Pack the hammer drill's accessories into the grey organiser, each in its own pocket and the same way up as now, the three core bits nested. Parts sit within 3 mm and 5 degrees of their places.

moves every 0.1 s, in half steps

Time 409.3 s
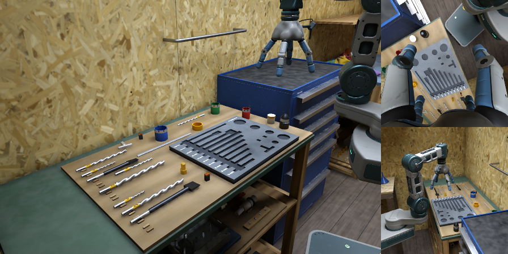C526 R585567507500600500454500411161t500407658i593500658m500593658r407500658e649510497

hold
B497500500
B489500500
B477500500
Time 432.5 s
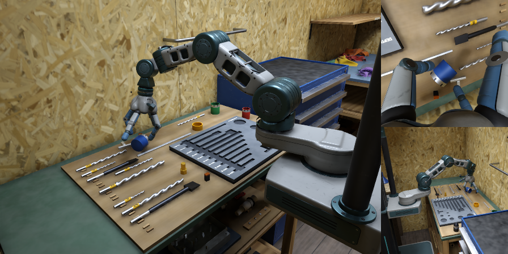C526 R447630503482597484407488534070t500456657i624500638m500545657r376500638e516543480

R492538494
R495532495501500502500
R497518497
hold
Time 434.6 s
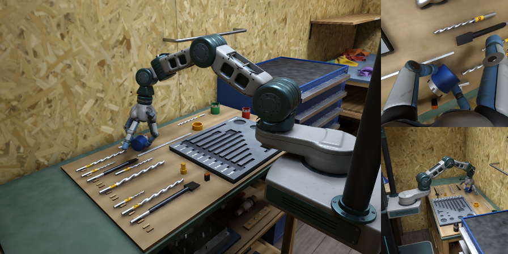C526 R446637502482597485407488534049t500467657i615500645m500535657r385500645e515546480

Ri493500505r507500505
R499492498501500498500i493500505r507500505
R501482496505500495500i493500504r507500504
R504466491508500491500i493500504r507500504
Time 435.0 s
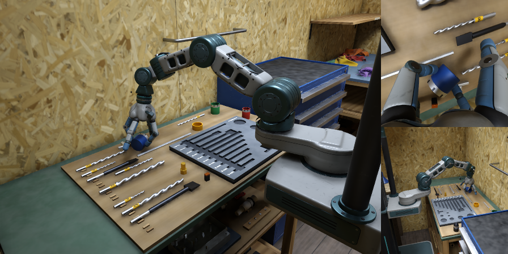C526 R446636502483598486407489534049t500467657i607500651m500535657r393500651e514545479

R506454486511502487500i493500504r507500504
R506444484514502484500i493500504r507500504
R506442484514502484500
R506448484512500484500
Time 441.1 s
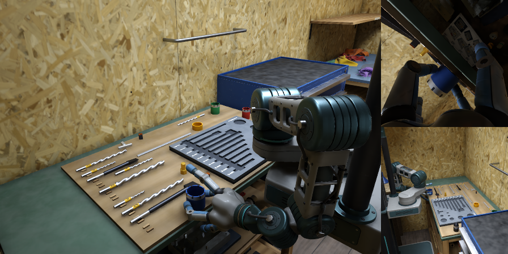C526 R502640413433526570428500431051t500466657i598500656m500535657r402500656e562559364

Rt500496500m500504500
Rt500489500i509500495m500510500r491500495
Rt500489500i515500491m500511500r485500491
Rt500493500i516500490m500506500r484500490
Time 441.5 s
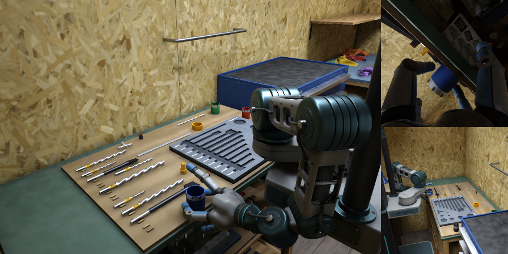C526 R502640413433526570427500431069t500456658i604500652m500544657r396500652e562559364

Ri514500490r486500490
Ri513500490r487500490
Ri510500492r490500492
hold
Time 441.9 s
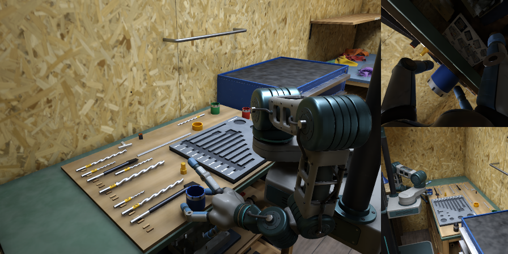C526 R502640413433526570428500431073t500454658i621500641m500546657r379500641e562559364

Ri503500497r497500497
hold
Ri501500499r499500499
hold
hold
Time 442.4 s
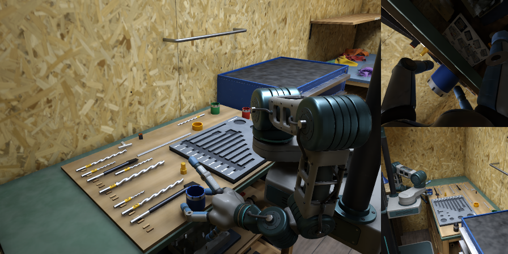C526 R502640413433526570428500431073t500454658i624500638m500546657r376500638e562559364

R510492491
R521482479
R529472471
R531468468
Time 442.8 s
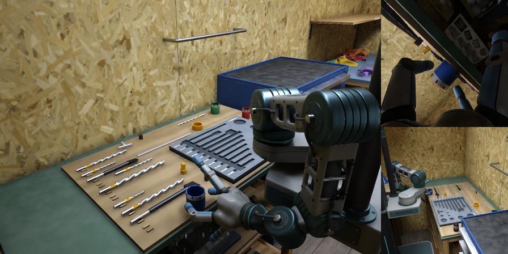C526 R506636409433526570428500431073t500454658i624500638m500546657r376500638e565555364

R522472475497500497500
R513474486494500493500
R505468496485502485500
R502458499478502479500
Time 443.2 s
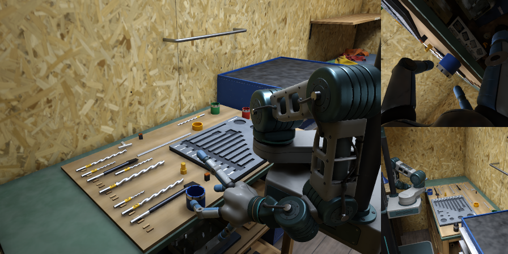C526 R509630405435534568428500431073t500454658i624500638m500546657r376500638e566544369

R499454502474500476500
R497452503474500474500
R499452502474500474500e471422625
R499452502474500476500
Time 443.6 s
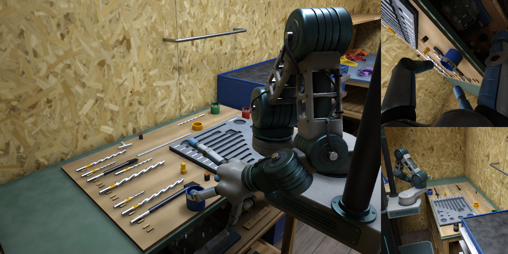C526 R509622405443555560428500431073t500454658i624500638m500546657r376500638e559523393

R499452504474502476500
R497454503474502476500
R495464504478500479500
R493474506481500483500
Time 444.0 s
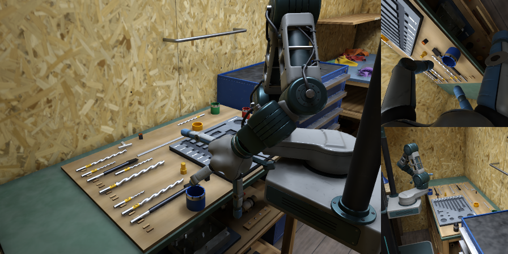C526 R509613406455575548427500431073t500454658i624500638m500546657r376500638e556513418

R487488512481500483500
R479500522478500479500
R475504528474502476500
R473504530474502474500
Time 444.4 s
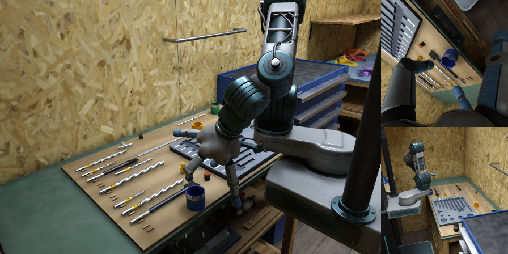C526 R506611409467587535427500431073t500454658i624500638m500546657r376500638e557512433

R471504529472500475500
R471504531472500475500
R471504531472500475500
R471504529472500475500
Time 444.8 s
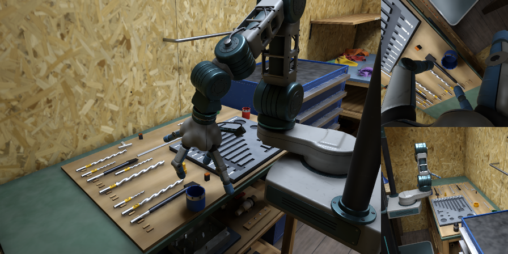C526 R500613415487598515427501432073t500454658i624500638m500546657r376500638e557511442

R474504526475500478500
R477504523479500483500
R487502514487500489500
hold
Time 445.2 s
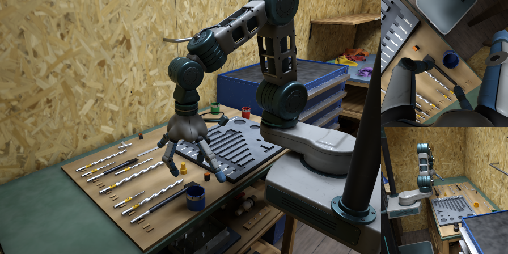C526 R496614419499600501427500431073t500454658i624500638m500546657r376500638e553513445

hold
hold
hold
Rt500498500i499500501m500502501r501500501
Rt500487503i492500507m500514504r508500507
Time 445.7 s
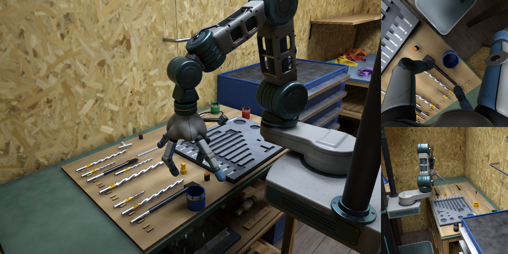C526 R496613419500600500427500431074t500454658i624500638m500546657r376500638e553513446

Rt500470504i481500514m500529504r519500514
Rt500460500i473500517m500541500r527500517
Ri476500514m500532498r524500514
Rt500480496m500523496
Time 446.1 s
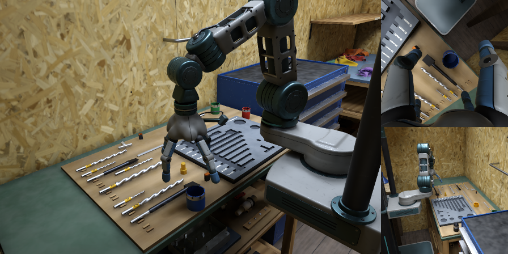C526 R496614419500600500427500431148t500415660i601500654m500582660r399500654e553513446

hold
hold
hold
R505492496t500512500i487500500m500489500r513500500
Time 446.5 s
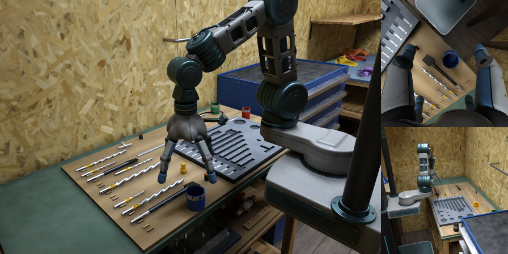C526 R496614419500600500427500431161t500406657i594500658m500593658r406500658e553513446

R512488490
R520502482t500511499m500489499
R523522477t500510499i490500499m500490499r510500499
R519544480t500512500i489500500m500489500r511500500
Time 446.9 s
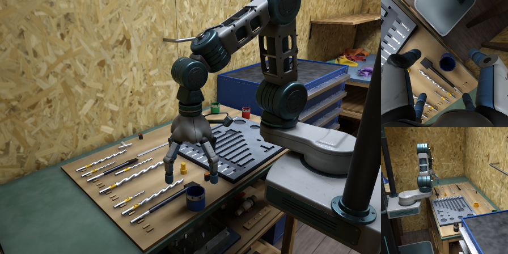C526 R499613417500600500427500431143t500419657i581500658m500581658r419500658e554512445

R513556486t500513500i489500500m500488500r511500500
R507550494t500513500i488500500m500488500r512500500
R503538497t500512500i489500500m500489500r511500500
R502520499t500512500i489500500m500488500r511500500
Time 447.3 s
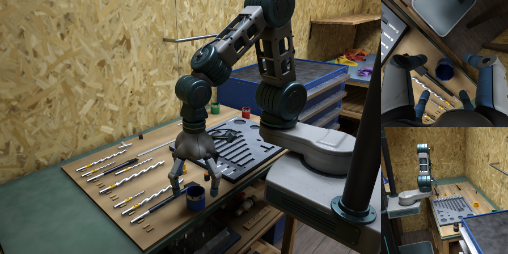C526 R501625414500600500427500431110t500437657i566500658m500566658r434500658e550514442

Rt500512500i488500500m500488500r512500500
Rt500512500i488500500m500488500r512500500
Rt500511500i488500500m500488500r512500500
Rt500505500i488500500m500489500r512500500
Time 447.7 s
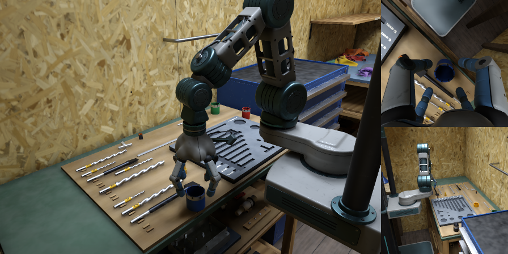C526 R501625414500600500427500431082t500452657i553500658m500553658r447500658e549514441

R500508500t500504500i495500500m500495500r505500500
R498524501i495500500m500495500r505500500
R496536501t500504499i495500499m500495499r505500499
R498536501t500501500i499500500m500499500r501500500
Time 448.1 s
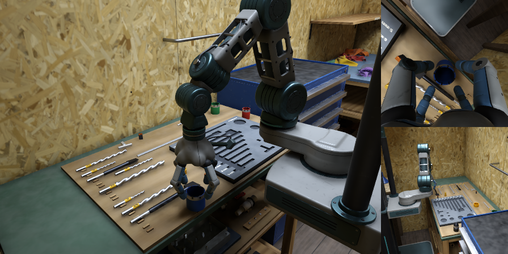C526 R501630414500600500427500431071t500456657i546500658m500545658r454500658e546515440

R500530500i499500500m500499500r501500500
R500524500
R500516500
hold
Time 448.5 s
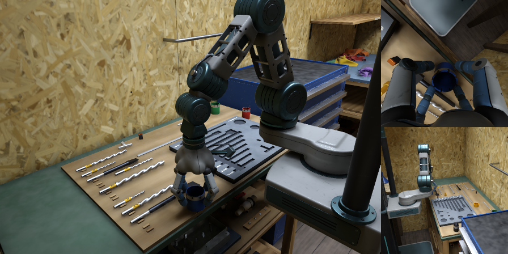C526 R501635414500600500427500431070t500456657i545500658m500544658r455500658e543516438

hold
R500500500
hold
Rt500505500i495500500m500495500r505500500
hold
Rt500505500i495500500m500495500r505500500
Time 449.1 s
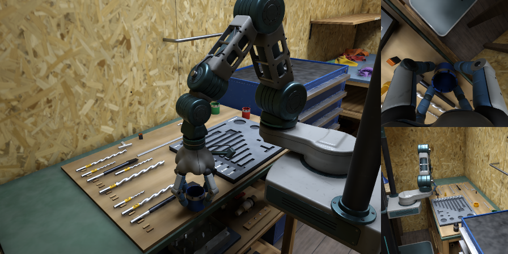C526 R501635414500600500427500431063t500459657i542500658m500541658r458500658e543516438

Rt500505500i495500500m500495500r505500500
Rt500505500i495500500m500495500r505500500
Rt500505500i495500500m500495500r505500500
Rt500505500i495500500m500495500r505500500
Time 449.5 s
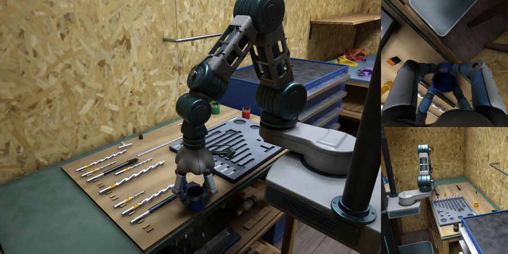C526 R501635414500600500427500431054t500464657i537500658m500537658r463500658e543516438

Rt500499500i499500500m500499500r505500500
Rt500505499i493500498m500493498r507500498
Rt500512495i481500493m500481493r518500493
Rt500520492i471500487m500470487r528500487
Rt500521491i469500485m500469485r530500485
Rt500520492i470500486r529500486
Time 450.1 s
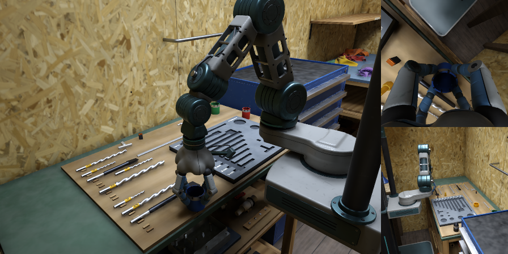C526 R501635414500600500427500431049t500466657i534500657m500534657r466500657e543517438

hold
R500496500m500470486
R500482500
R502466506
R512456528
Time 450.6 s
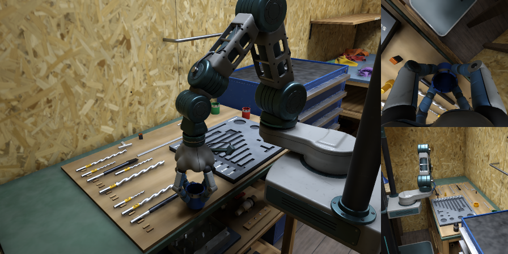C526 R501632414500600500427500431049t500466657i534500657m500534657r466500657e545515439

R522452554502500499500
R533464586502500501500
R543482608504500501500
R548494619506500500500
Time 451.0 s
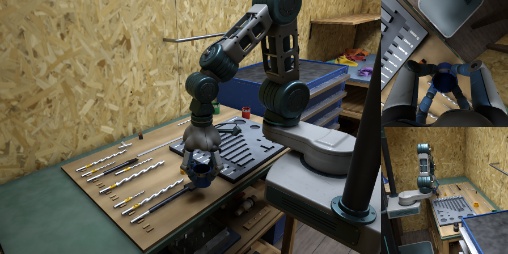C526 R507625431499600502427500431049t500466657i534500657m500534657r466500657e558512450

R549496621506500500500
R549498621506500500500e563500553
R549500621506500500500e562502549
R551500623509500502500e558502537
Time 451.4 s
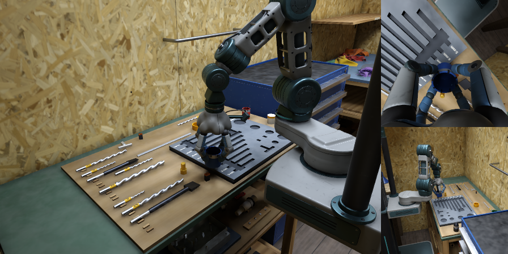C526 R518625457498600506427503431049t500466657i534500657m500534657r466500657e572512461

R547498620509500502500e557502532
R547498620509502502500
R550498623509502502500
R549498621509500502500
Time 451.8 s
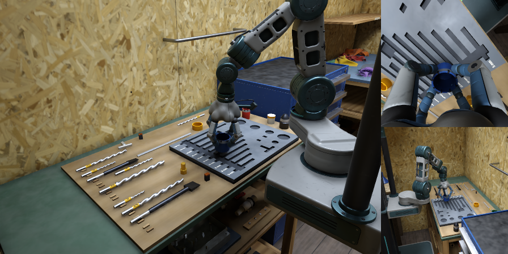C526 R528625483497599512427506432049t500466657i534500657m500534657r466500657e582512467

R548498619509500502500
R549498621509500502500
R549498621509500502500
R547496622509502502500
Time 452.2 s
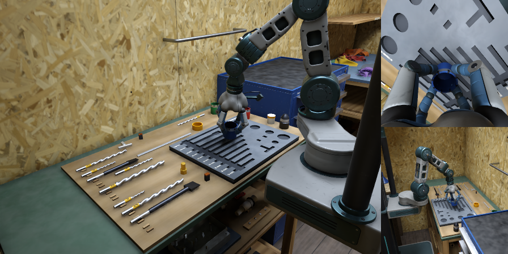C526 R538625508496599517428508432049t500466657i534500657m500534657r466500657e588512472

R547496622507502502500
R547498622507500502500
R546498618507500502500
R543498606507500502500
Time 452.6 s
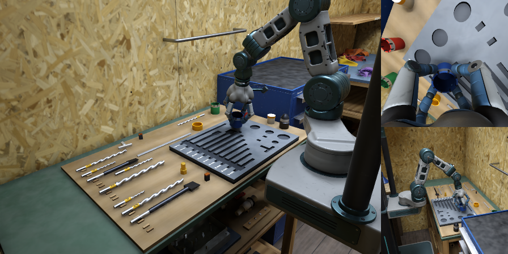C526 R548625531495598520427510432049t500466657i534500657m500534657r466500657e590515481

R534498592
R525502568504500501500
R517504545
R508502523
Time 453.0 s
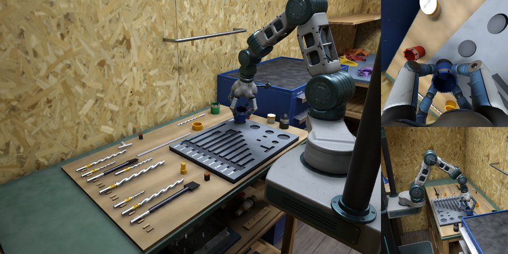C526 R555626549494597522427511432049t500466657i534500657m500534657r466500657e591518488

hold
hold
hold
hold
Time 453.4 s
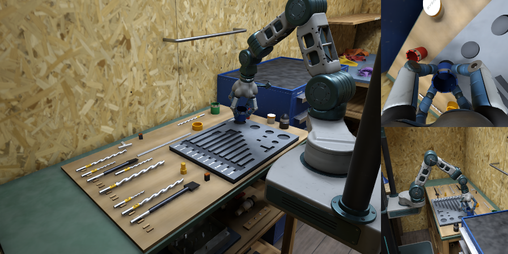C526 R555626550494597523427512432049t500466657i534500657m500534657r466500657e591518489

hold
R498498499
hold
R498498499
hold
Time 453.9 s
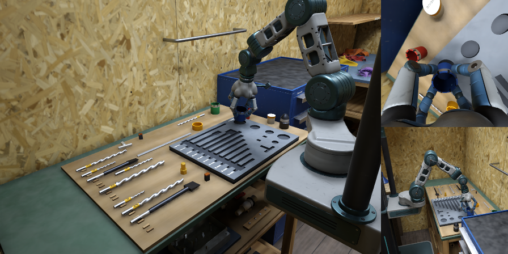C526 R555626550494597523427512432049t500466657i534500657m500534657r466500657e591518488

hold
hold
R500508500
R502516501
R502518501
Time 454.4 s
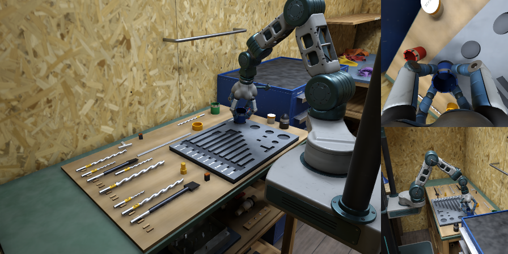C526 R555629550494597523427512432049t500466657i534500657m500534657r466500657e590518489

R502512499
R499506498496502499500
R499502498489500497500
R499502504479500493500
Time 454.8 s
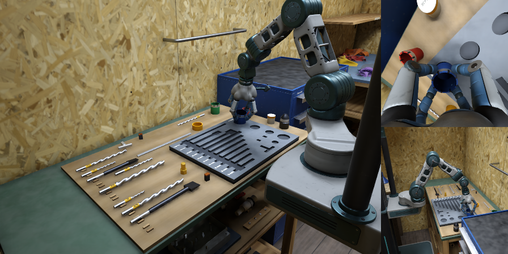C526 R555630550496598518427509432049t500466657i534500657m500534657r466500657e589520492

R497504511473500493500
R498506513475500493500
R499508511480500495500
R498506507489500497500
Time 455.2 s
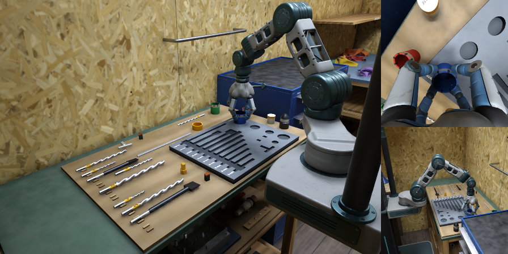C526 R555632552500600501427501431049t500466657i534500657m500534657r466500657e585525500

hold
R500500500t500519492m501470485r529500486
hold
R500498500
Rm501470485
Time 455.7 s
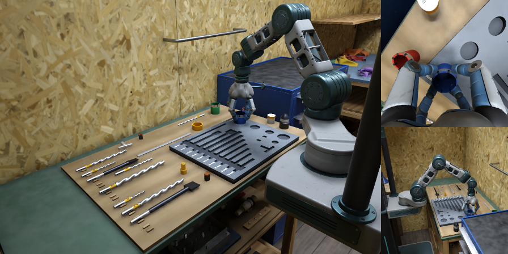C526 R555632552500600500427500431049t500466657i534500657m500534657r466500657e584526501

Rm501470485
R500500500t500510496i484500494m501484494r515500494
Rt500501500i500500501m500500501r499500500
Rt500498500i502500500m500502500r498500500
Rt500496500i504500500m500504500r496500500
Rt500494500i506500499m500506499r494500500
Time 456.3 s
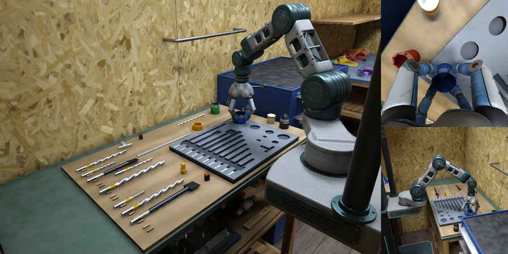C526 R555632552500600500427500431056t500463657i538500658m500537658r463500657e584526501

Rt500494500
Rt500497500
Ri501500500m500501500
R500492500
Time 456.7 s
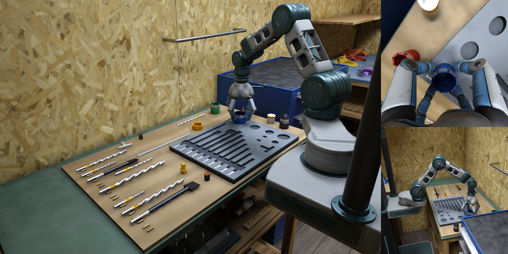C526 R555632552500600500427501431064t500459657i542500657m500542657r459500657e584526501

R500478500
R497460503
R493444510
R481448535501500502500
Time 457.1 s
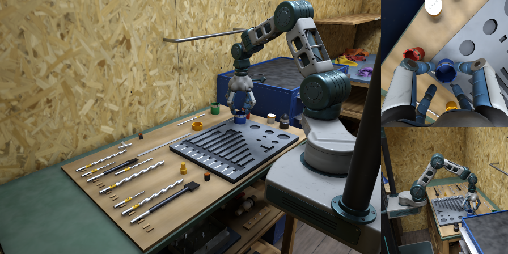C526 R553623554500600501427501431064t500459657i542500657m500541657r458500657e585523499

R462468565502500501500
R448488589505500503500e462546550
R441498598507500502500e454560557
R444500597509500504500
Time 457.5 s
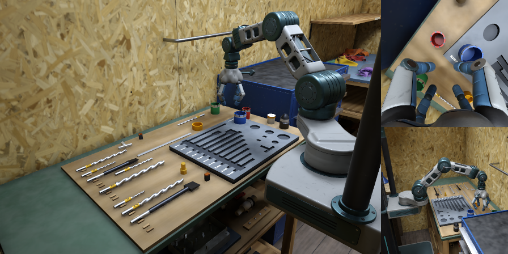C526 R543620573498600504427502431064t500459657i542500657m500541657r458500657e578532508

R444502597509500504500
R448504589512500505500
R455508577515500510500
R466514557516500512500
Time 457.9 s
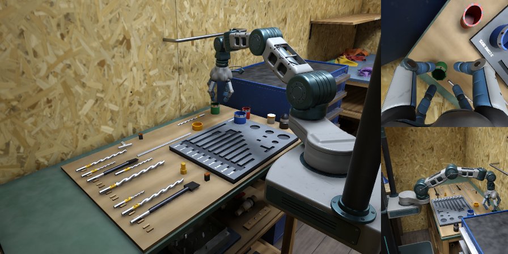C526 R533621590494599512427503431064t500459657i541500657m500541657r458500657e569546518

R481520537513500509500
R489520520508500506500
hold
hold
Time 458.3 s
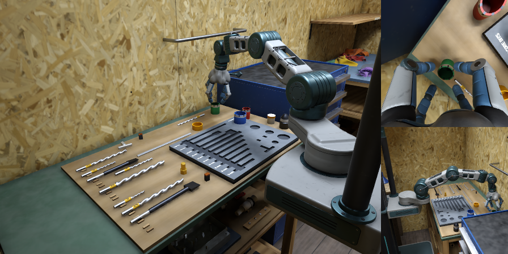C526 R531624594490598516427504432064t500459657i541500657m500541657r458500657e568549519

hold
R500500500
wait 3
R502500501
hold
hold
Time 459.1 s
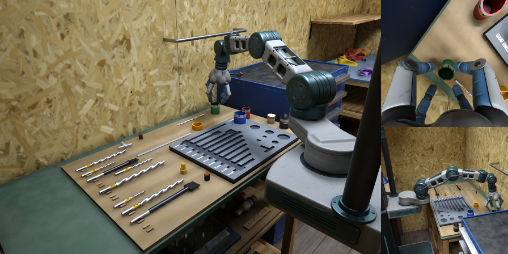C526 R531624594490598516427504432064t500459657i541500657m500541657r458500657e569549520

hold
R492514500494500493500r501500500
R487530499488500489500t500503499i495500499m500495499r506500498
R485540498t500499500i501500500m500501500r501500500
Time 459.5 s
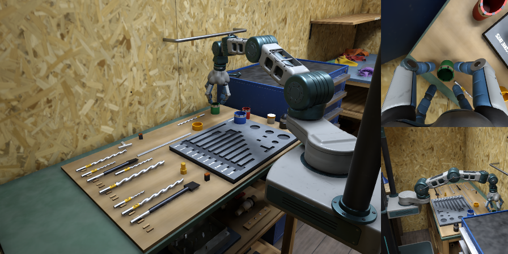C526 R530627594494599512427504431063t500459657i541500657m500541657r460500657e565555521

R492536500497500497500t500503500i496500499m500496499r505500499
R501526502499502498500t500499501i501500501m500501501r498500501
R499524502
R496514501
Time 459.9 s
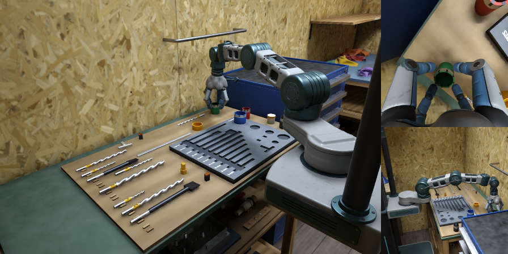C526 R529633594496599510427504432061t500460657i540500657m500540657r461500657e562560522

hold
hold
hold
Rt500505500i494500500m500494500r505500500
hold
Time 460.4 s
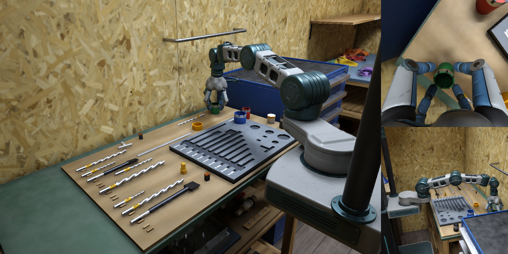C526 R529634594496599511427504432061t500460658i540500658m500540658r460500658e562560522

Rt500505500r505500500
Rt500505500i494500500m500494500r505500500
Rt500505500i494500500m500494500r505500500
Rt500505500r505500500
